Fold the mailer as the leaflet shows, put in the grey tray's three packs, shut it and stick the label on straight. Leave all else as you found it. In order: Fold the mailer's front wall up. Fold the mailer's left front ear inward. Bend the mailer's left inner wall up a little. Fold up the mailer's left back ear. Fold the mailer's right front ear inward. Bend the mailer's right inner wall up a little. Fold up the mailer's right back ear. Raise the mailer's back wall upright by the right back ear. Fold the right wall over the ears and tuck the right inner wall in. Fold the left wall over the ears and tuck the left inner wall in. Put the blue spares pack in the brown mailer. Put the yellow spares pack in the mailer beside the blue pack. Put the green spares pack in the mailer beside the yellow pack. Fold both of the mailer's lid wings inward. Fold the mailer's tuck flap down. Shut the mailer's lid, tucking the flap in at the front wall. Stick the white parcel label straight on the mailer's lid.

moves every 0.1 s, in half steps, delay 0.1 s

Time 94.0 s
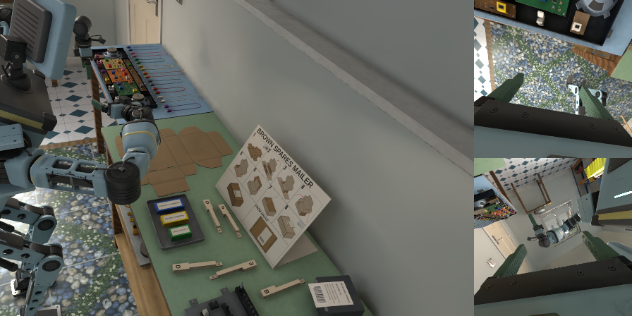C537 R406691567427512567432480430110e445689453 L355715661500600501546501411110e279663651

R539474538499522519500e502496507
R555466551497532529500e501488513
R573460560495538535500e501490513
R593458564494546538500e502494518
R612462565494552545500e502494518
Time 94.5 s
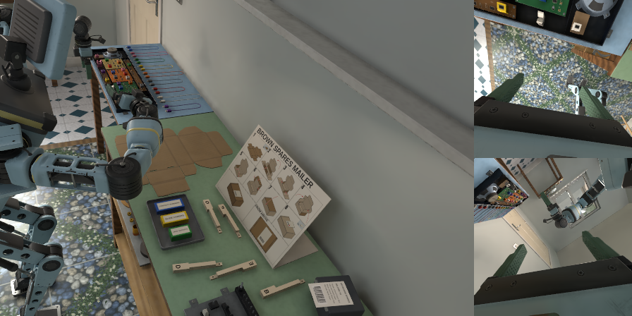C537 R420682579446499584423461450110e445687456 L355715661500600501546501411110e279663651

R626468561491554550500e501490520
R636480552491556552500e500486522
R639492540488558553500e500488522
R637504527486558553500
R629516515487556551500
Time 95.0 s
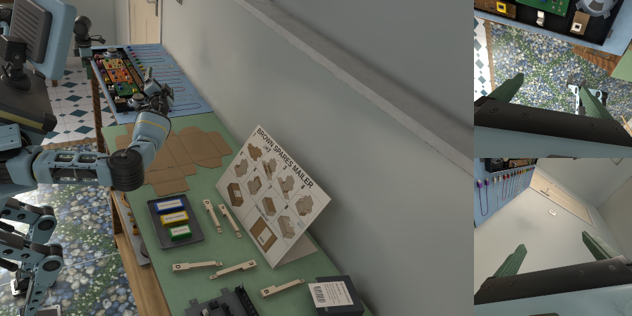C537 R455676593496494600436424492110e445684462 L355715661499600501546501411110e279663651

R616522504488550549500e499490519
R600528496489544545500
R581530490490538537500
R562528490491532529500
R542522491491524522500
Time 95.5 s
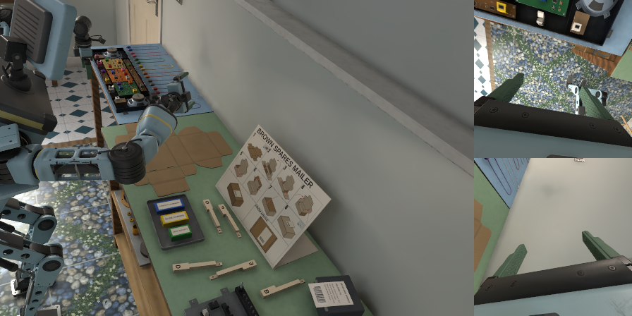C537 R481683593535510593474406520110e445682467 L355715661500600501546501411110e279663651

R524512492495514513500
R512504496498506506500
hold
R500500500
hold
hold
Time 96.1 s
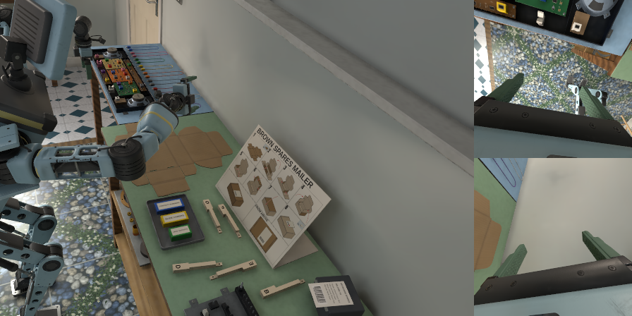C537 R486685592542516589484404525110e445680468 L355715661500600501546501411110e279663651

R503502499500502500500e501512498
R508504497499506504500e501510503
R517510494498510512500e500504504
R527518491495516518500e500502511
R534530485493522525500e500506511
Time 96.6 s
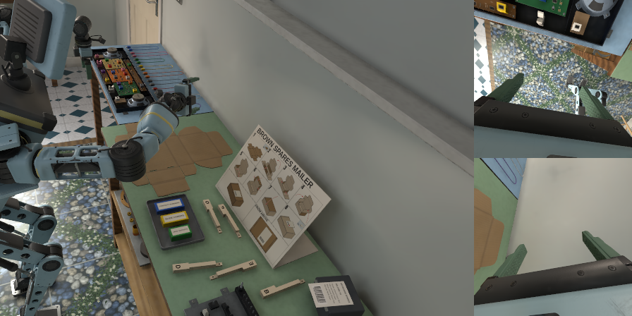C537 R489687591546520586491404527110e445681469 L355715661500600501546501411110e279663651

R536538478490528531500e501506515
R536550473486530537500e499506515
R529556468482532542500e498504521
R517566462479532548500e500504523
R501572458475530553500e497506518
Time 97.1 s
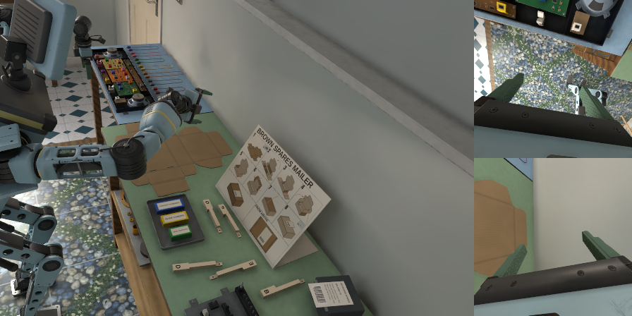C537 R497699584556547568531412536110e445683473 L355715661500600501546501411110e279663651

R486572454475528555500e498508521
R466570455472524556500e498508523
R451564455471520558500
R441552458472516556500
R434542460471510553500
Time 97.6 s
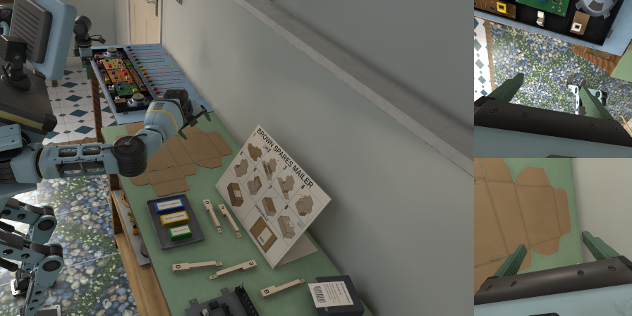C537 R489717572533585541577450541110e444684478 L355715661500600501546501411110e279663651

R433528462475506548500
R438518467477502543500
R446512473481500538500
R455504478485498528500
R466502483490498522500
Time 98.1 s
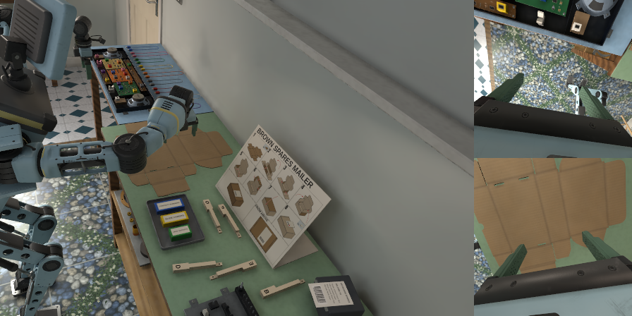C537 R473724563497598522590493544110e444685483 L355715661500600501546501411110e279663651

R480500490493498512500
R493500497
R498498499499500502500
hold
hold
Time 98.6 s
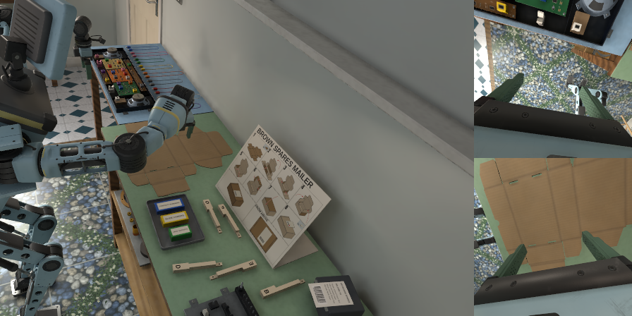C537 R469723561488598518589503545110e443686484 L355715661500600501546501411110e279663651

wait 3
L497500501498498499500
L495500502497498497500
L492502503497498497500
L490504503497498497500e487512499
L491502501495498496500e485512499
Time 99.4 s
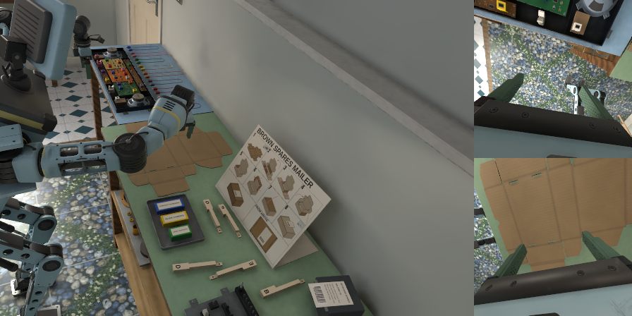C537 R469723561488598518589502545110e443686484 L354715661501600499547498412110e277666651

L492502499493498495500e485522501
L494506500491496495500e486530503
L494508500492496493500e484532502
L496508499492498493500
L498508495490500492500
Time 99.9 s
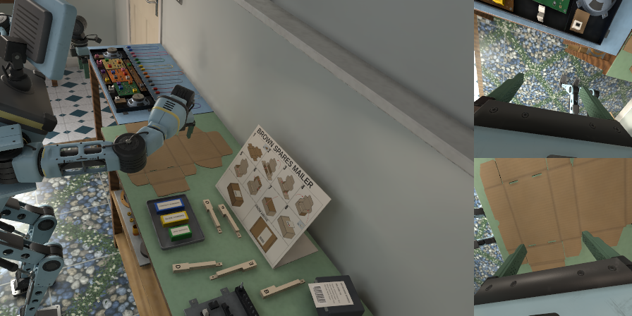C537 R470723561488598518589502545110e443686484 L352716661507600493549491413110e273672652

L501508492490502492500
L506510490490502492500
L512510485488504491500e502536505
L518508481488506491500e510544508
L521508478488508491500
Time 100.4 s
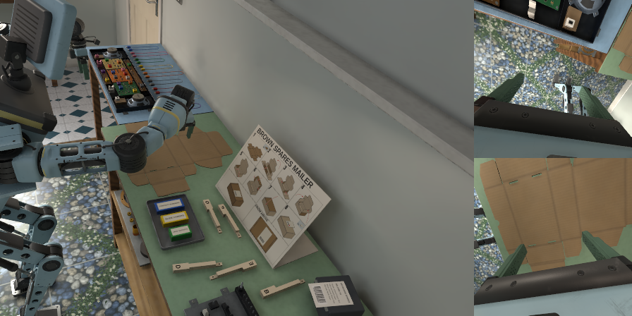C537 R469723561488598518589502545110e443686484 L353718659514598483547479414110e271683653

Re502500501 L526506476488510491500e520546510
L532502472491514490500e530546511
L541498466491516490500e540546513
L542498463490518492500e544538513
L542492463495518492500e545530511
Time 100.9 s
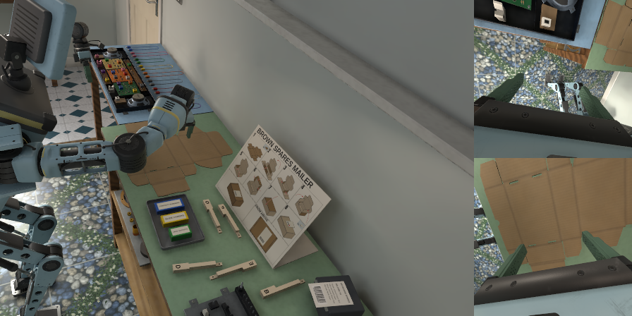C537 R469723561489598518589502545110e443686484 L360720652520594472535467412110e278695656

L544486459497520492500e551522511
L547482456498522493500e556516511
L547478456500524494500e560506510
L545476455502524494500e561500508
R500500500 L543472454504524495500e562494507
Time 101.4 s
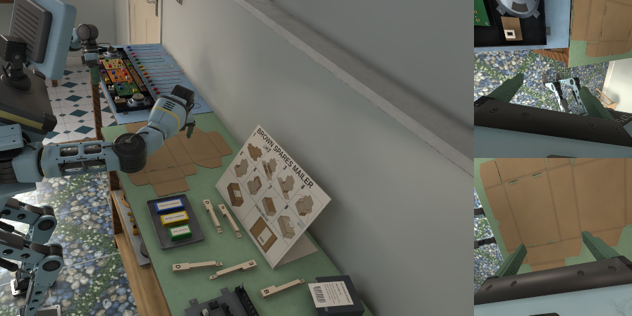C537 R469724561488598518589502545110e443686484 L372716641520592466515462409110e293700659

L539470453508524497500e567488504
L537466454510524497500e563478503
L534466455511522498500e562472500
L531466458514522497500e559466497
L526466461514520497500e553464495
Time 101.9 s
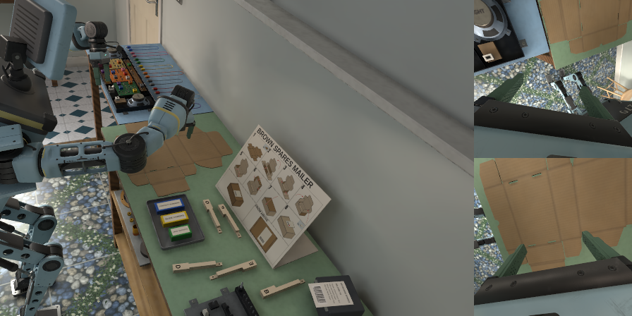C537 R470724561488598518589503545110e443686484 L383708629515594469494469405110e310696660

L523466464515518499500e550460493
L520468465515518499500e541458492
L517468468515516499500e540458490
L513470471517514500500e536458490
L512474475517512500500e533460487
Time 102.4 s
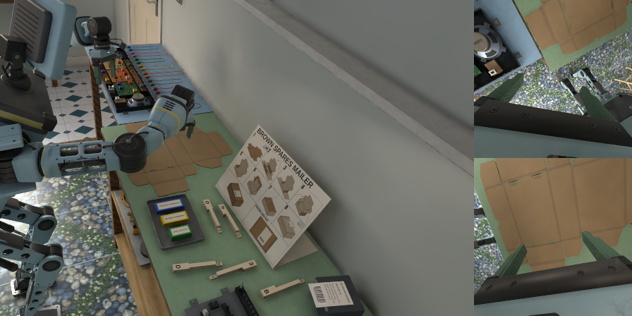C537 R470723561489598518589502545110e443686484 L389699620512597480477483404110e323685658

L510474478515510499500e524458488
L507478481513508499500e520464488
L504480484513508501500e517470489
L503484486513506501500e515470489
L504484489511504500500e512474490
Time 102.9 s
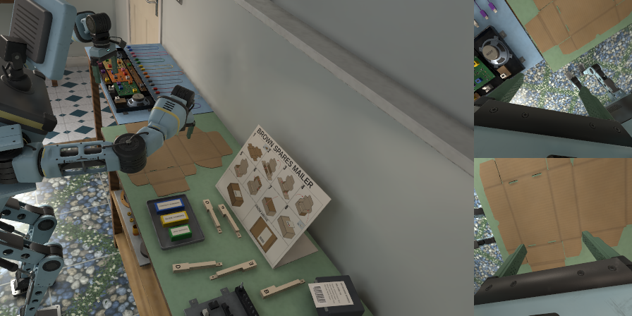C537 R469724561488598517589503545110e443686484 L391692614510599493468497405110e330675655

L503490493506504500500e509484493
L502492494504504500500e504486495
L501496496
L499498497502500501500
hold
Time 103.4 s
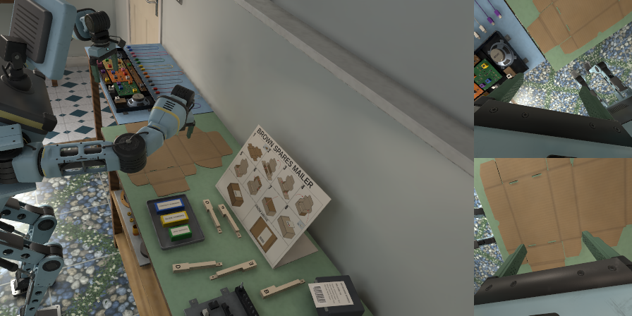C537 R469723561488598518589502545110e443686484 L392690612510599499465503406110e332670653

L500500500
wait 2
L503502497500502500500
L513510488500508500500
L530522473502516501500
L545536455506524502500e548502480
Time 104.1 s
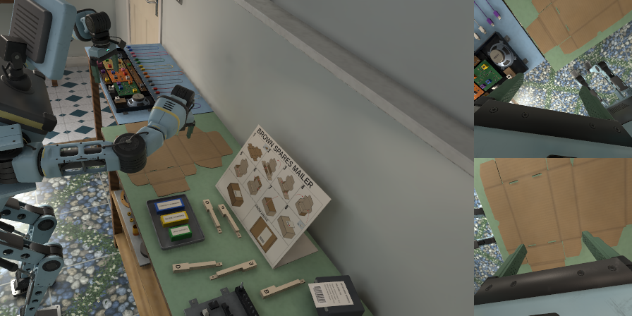C537 R469723561489598518589502545110e443686484 L393690611510600499463503407110e333670653

L554550437507534503500e565504469
L560560422508540501500e572508463
L559568413506544500500e577516457
L555572408506548500500e578516448
L547572407506548500500e572518446
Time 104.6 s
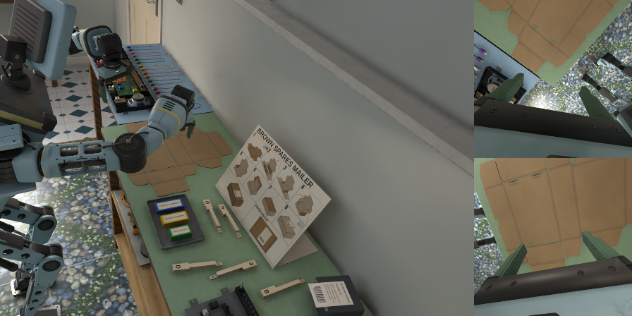C537 R469723561489598518589502545110e443686484 L408704594508600503435507424110e351672644

L536564411506544500500e562520449
L526554422504536500500e553518452
L517542440503528499500e534512466
L509526465501516498500
L503510486501506498500
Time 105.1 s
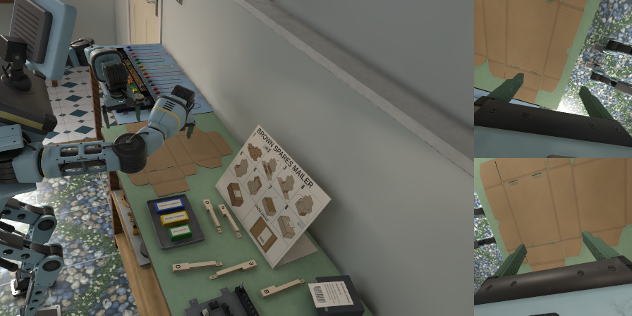C537 R470724561488598518589502545110e443686484 L417720572509600505412510453110e367676631

hold
hold
R499530502500500500492 L508528484499500502487
R496562505500500500479 L518560464497500501470
R495588507500500500500 L525584452497498503500
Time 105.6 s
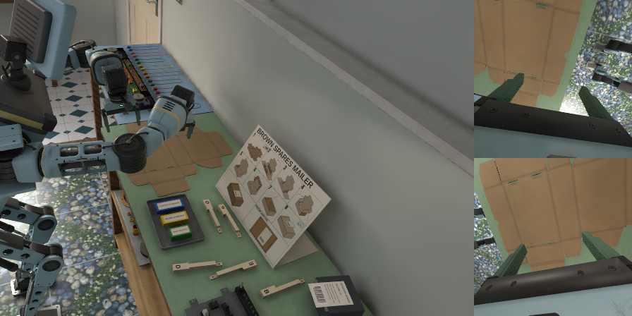C537 R469725562489598518589502545106e443687484 L418723569509599505411510456102e369678629

R497594507501500498492 L526588450499498504483
R495588507 L522580455499500504500
R496574505 L518560464
R497556503 L510532480e512512481
R496542505
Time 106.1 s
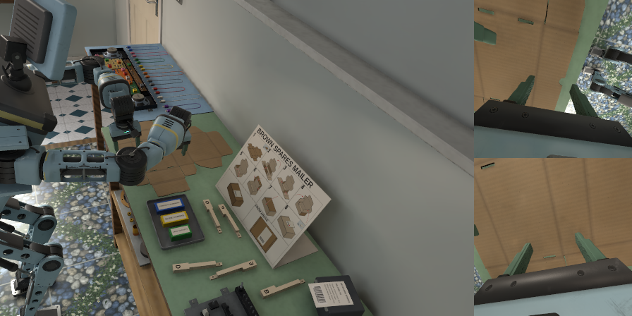C537 R468748563489598517589502545084e443700484 L424744558506600503411507455070e377690619

R491522518
R485520528
R487524523
R493530506e498506506
hold
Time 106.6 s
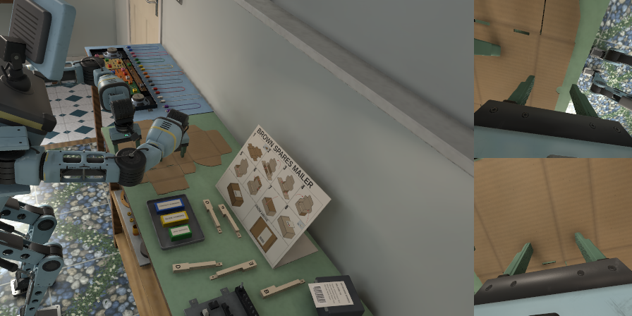C537 R467752566491598518590500544084e442702486 L425745557506600503411507455070e378690618

hold
R496530500
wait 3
L506502502
L506504502
hold
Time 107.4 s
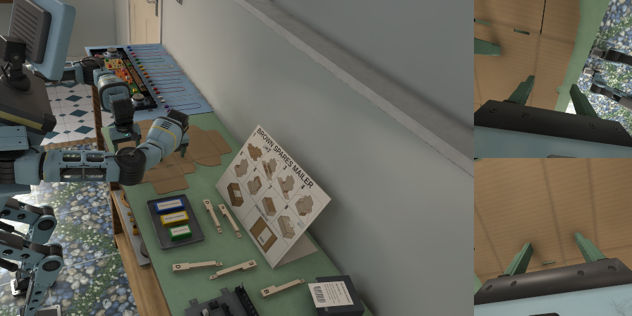C537 R467752566491598518590500544084e442701486 L425745557507600503411507455070e378690618

L504502501
hold
hold
L504518501500498500500
L506536502
L506540502
